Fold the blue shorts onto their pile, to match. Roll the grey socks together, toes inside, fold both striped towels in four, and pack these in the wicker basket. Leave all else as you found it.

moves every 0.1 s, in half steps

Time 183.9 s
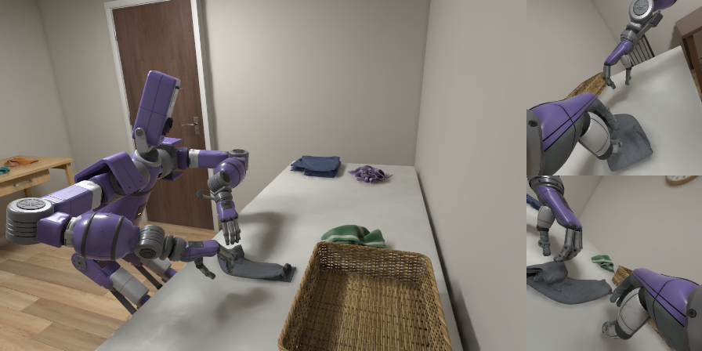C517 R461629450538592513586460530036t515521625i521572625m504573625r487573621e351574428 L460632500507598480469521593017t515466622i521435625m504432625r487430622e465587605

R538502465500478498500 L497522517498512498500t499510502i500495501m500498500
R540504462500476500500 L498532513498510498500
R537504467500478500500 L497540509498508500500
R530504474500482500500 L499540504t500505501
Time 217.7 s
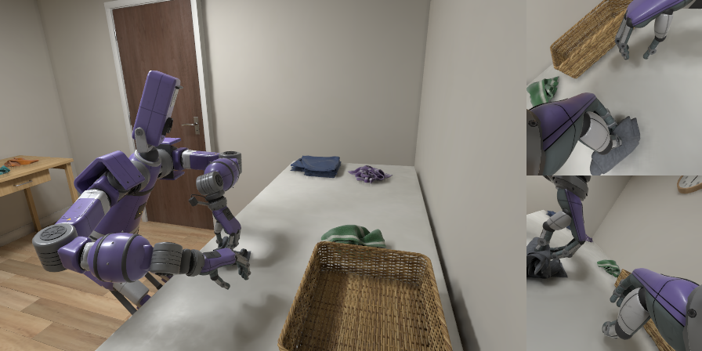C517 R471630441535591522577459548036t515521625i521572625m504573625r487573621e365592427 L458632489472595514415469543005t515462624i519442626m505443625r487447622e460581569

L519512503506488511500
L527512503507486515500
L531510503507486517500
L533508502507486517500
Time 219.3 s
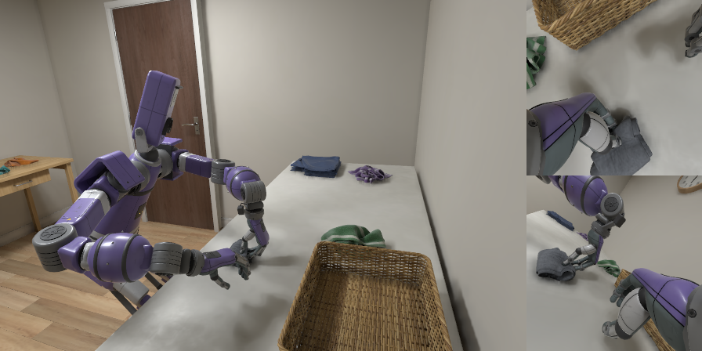C517 R471630441535591522577459548036t515521625i521572625m504573625r487573621e365592427 L476639490440579513423438517005t515462624i519442626m505443625r487447622e453586556

hold
hold
hold
L504500499499498494500
L506498499498498490500t505469484i500520491m500507496r500498500
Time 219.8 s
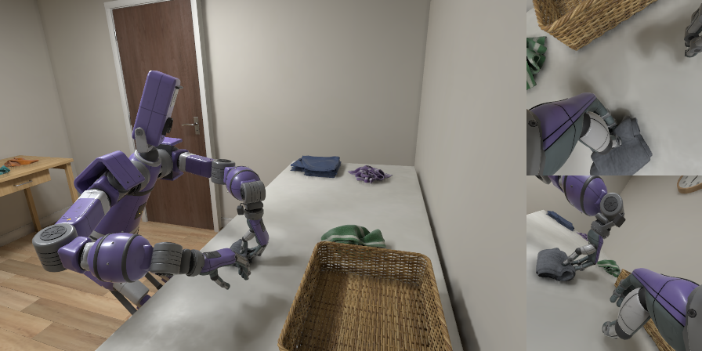C517 R471630441535591522577459548036t515521625i521572625m504573625r487573621e365592427 L476639490441580512422440517005t514462624i519442626m505443625r487447622e454586557

L506498501498500488500t502490495i501504497m499497499r500491500
L506500501498500488500t501512500i502489499m499487500r501487500
L506500499498500486500t501518501i503486500m500485501r501482500e510492512
L506498499498500486500t501521501i502485500m500486501r501488499
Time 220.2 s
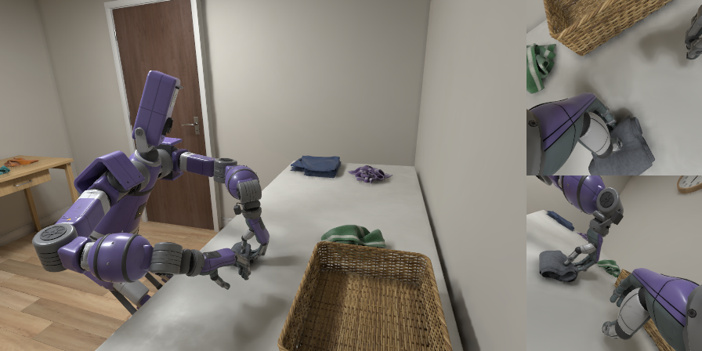C517 R471630441535591522577459548036t515521625i521572625m504573625r487573621e365592427 L478639490448585511417447518022t515469624i520433625m504432625r487434623e456585560

L506498499498500488500t500514501i501492501m500494501r500492499
L506500499498500488500t500504500i500498500m500499500
L506500499498500488500t500499500
L506500499498500486500
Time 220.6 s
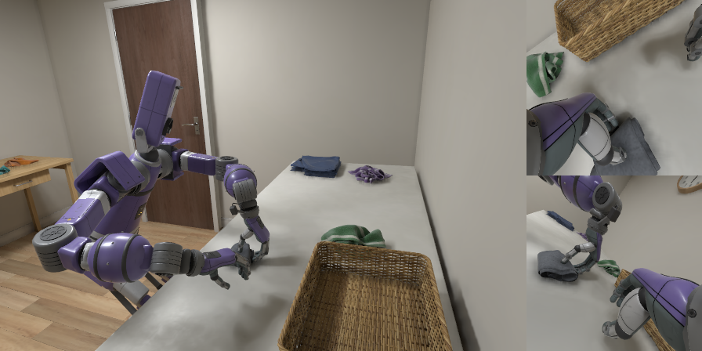C517 R471630441535591522577459548036t515521625i521572625m504573625r487573621e365592427 L479639489456589510413455519040t515481624i521426625m504426625r488426622e457584562

L506500499496500487500i500501500
L506500501496500489500
hold
hold
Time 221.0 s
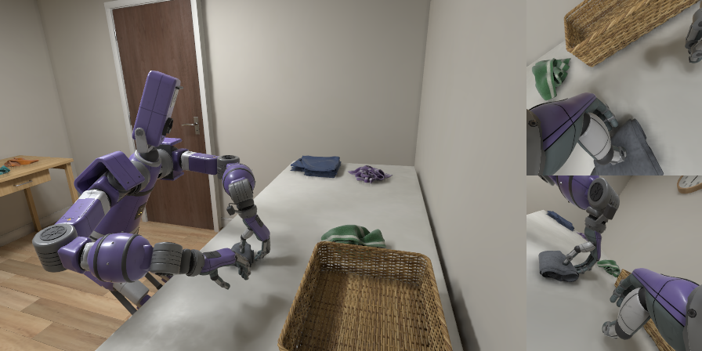C517 R471630441535591522577459548036t515521625i521572625m504573625r487573621e365592427 L481639489463593507410462520039t516480624i521427625m504427625r487426622e458584565

hold
hold
L504496497499500494500
L508492497498502488500
L510484498496502480500
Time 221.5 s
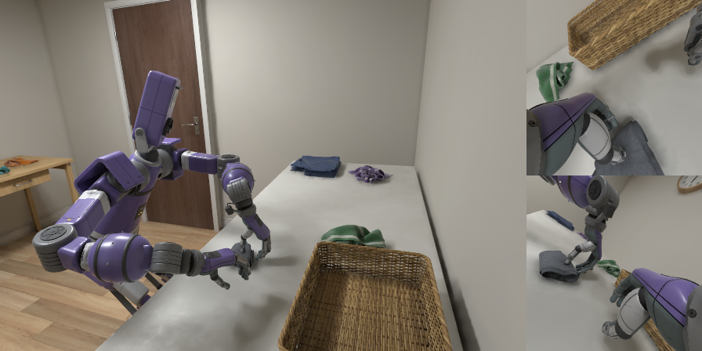C517 R471630441535591522577459548036t515521625i521572625m504573625r487573621e365592427 L482639489468595507408468521039t516480624i521427625m504427625r487426622e458583565

L510476500496504476500
L505468505493506475500
L499466508493506475500e512470532
L496462511493506475500
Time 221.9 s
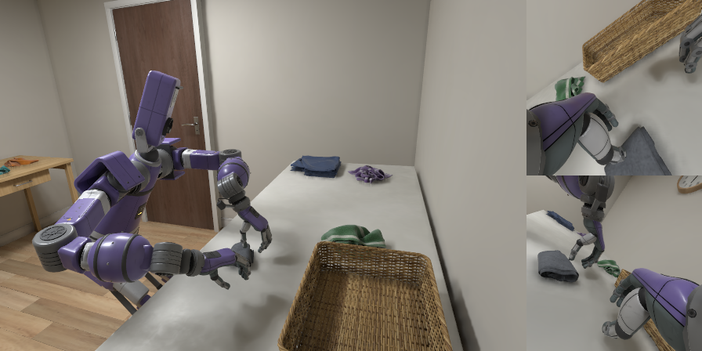C517 R471630441535591522577459548036t515521625i521572625m504573625r487573621e365592427 L483632490486599503404486525038t516480624i521427625m504427625r487426622e461579570

L492462514494508477500
L491464520494508479500
L494466525495508483500
L494470525496508487500
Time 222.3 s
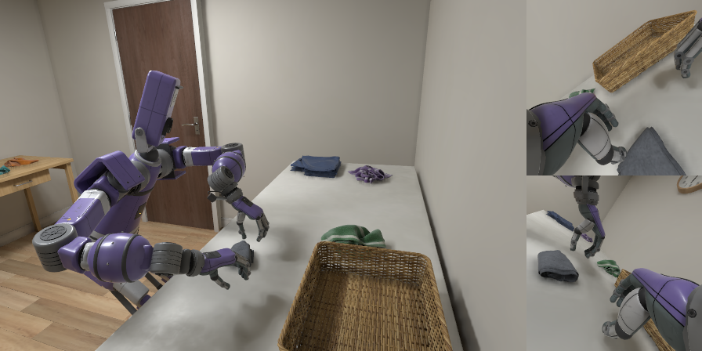C517 R471630441535591522577459548036t515521625i521572625m504573625r487573621e365592427 L482625494501600499405501531038t516480624i521427625m504427625r487426622e463574577

L494476523496506489500
L495484519499506492500
L497490515499504494500
hold
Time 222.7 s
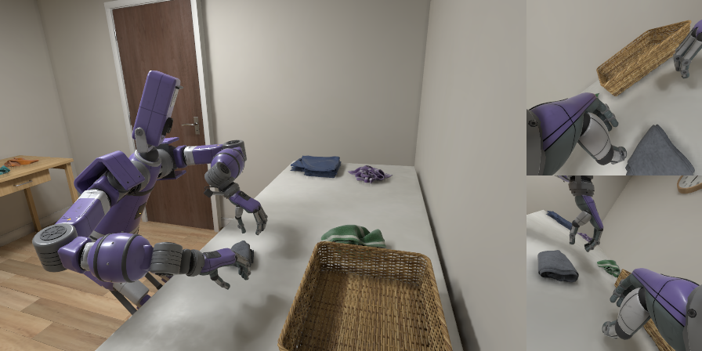C517 R471630441535591522577459548036t515521625i521572625m504573625r487573621e365592427 L481622498507600497406507535038t516480624i521427625m504427625r487426622e464572583

L498498502
hold
hold
R507496503498504502500t500502500i500499500m500498500r500499500 L504498520500502500500t499503500i500497500m500497500r500497500
R512492508499508504500t500505499i500498500m500499500 L507496541500504498500t499504500i500495500m500496500r500495500e507490550
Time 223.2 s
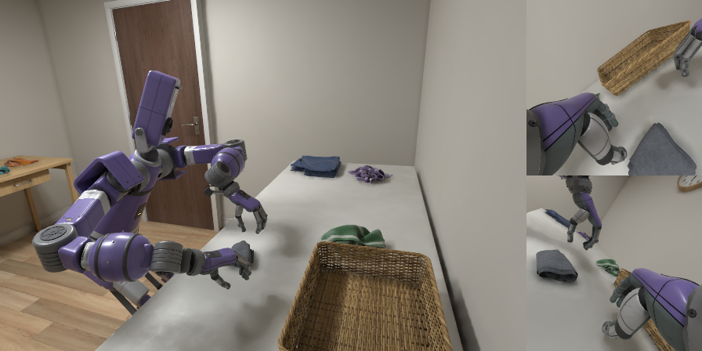C517 R472630441534592520579460547035t515522625i521572625m504572625r488572621e365592427 L482621500507600497407507535041t515481624i521426625m504425625r487425622e464572585

R519486515499512504500t500501500i500499500m500499500 L512492569497508496500m500496500r500496500
R526484518499514504500 L514490587497510496500t500502500
R530480519499516506500 L515490597497512496500
R530480521499518506500 L518490598497512494500e491500618
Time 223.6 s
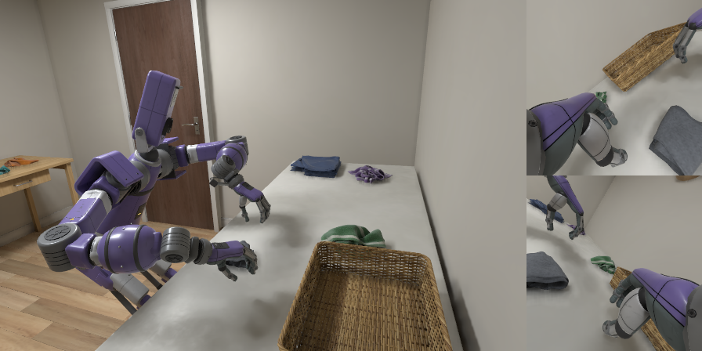C517 R477626445532593516585464539033t515523624i521571625m504571625r488572621e368592427 L485619518510599494410511542047t515484624i521422625m504422625r487422622e465571604

R528480521497518507500 L518488598497512494500e481496617
R528480519497518505500 L515488597497512496500e472496615
R530480519499518506500 L516488599497512496500
R528482519499518506500 L515492597499512496500
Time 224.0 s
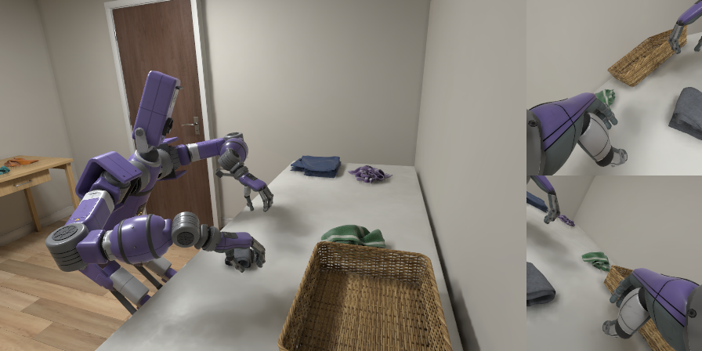C517 R483623449530595511591468528034t515523624i521571625m504571625r488572621e373593428 L488617538513599491414516549047t515484624i521422625m504422625r487422622e460571627

R530480521499518506500 L518488598499510496500
R528480519499518504500 L515490597497510496500
R529482517499518504500 L515488595497512496500e434508593
R530482519497518507500 L515488597497512496500e427504588
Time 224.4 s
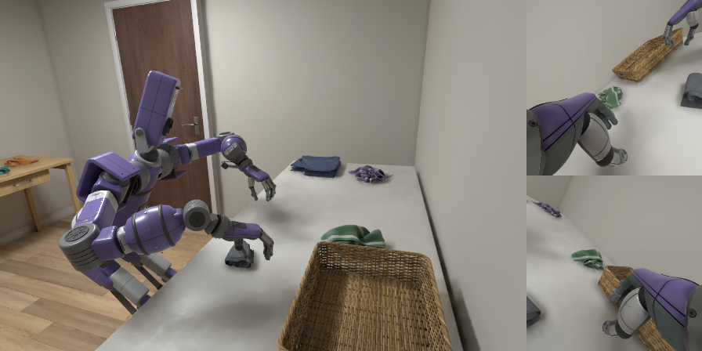C517 R489619452528596507595472516034t515523624i521571625m504571625r488572621e380594429 L491614558515598488419519556047t515484624i521422625m504422625r487422622e448573648

R530480519497518507500 L517488596497512496500e426506574
R528478519499518504500 L517490596497512494500e423510569
R528480519499518504500 L515490597497510494500
R528484519497518507500 L515490595497510496500
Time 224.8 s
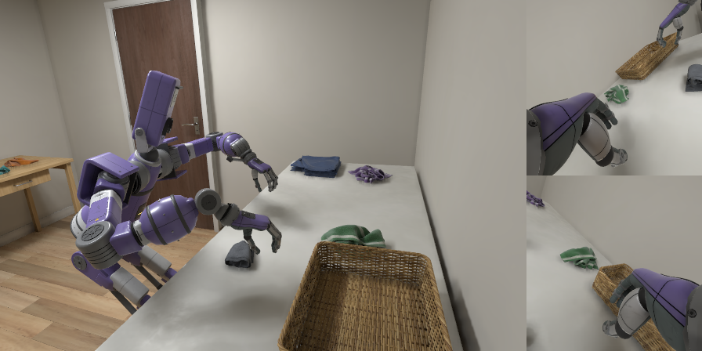C517 R495615456524597502597476504034t515523624i521571625m504571625r488572621e390594432 L495612577518597485425523561047t515484624i521422625m504422625r487422622e432575663

R527484515497516507500 L516490587497510496500
R523486514499514504500 L514492577499510496500
R516488511498510502500 L508494557499508496500
R512492508498506502500 L507496539
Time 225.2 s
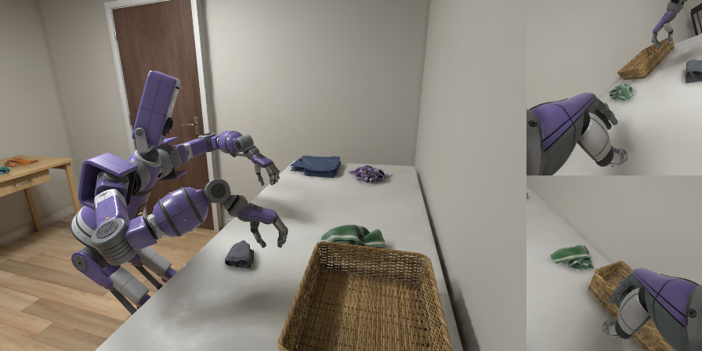C517 R499612459521598499598479496034t515523624i521571625m504571625r488572621e398594435 L497610592519596482429526566047t515484624i521422625m504422625r487422622e420577669

L504498520500502500500
hold
R500500500 L500500500
hold
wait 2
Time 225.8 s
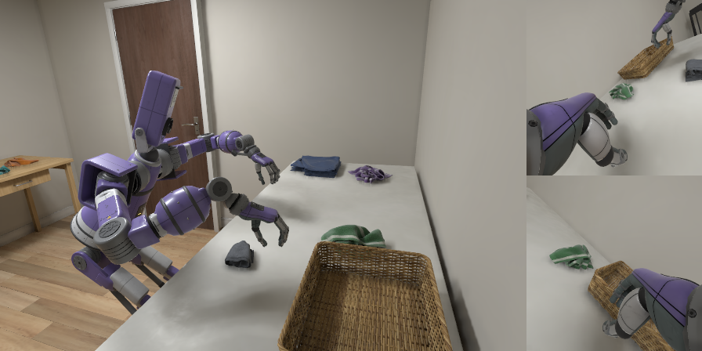C517 R499611459521598498598479495034t515523624i521571625m504571625r488572621e399594435 L498610593519597482429526566047t515484624i521422625m504422625r487422622e419577670

hold
B501503499
B502507499
B502511498
B503514498
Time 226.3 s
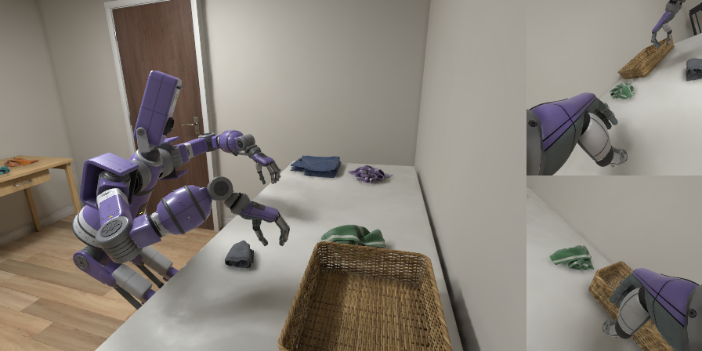C517 R500611461521598498598479495034t515523624i521571625m504571625r488572621e400594437 L499610595519597482430526566047t515484624i521422625m504422625r487422622e421577672

B504518497
B505521496
B506525495
R500500502500502500500 B507528495
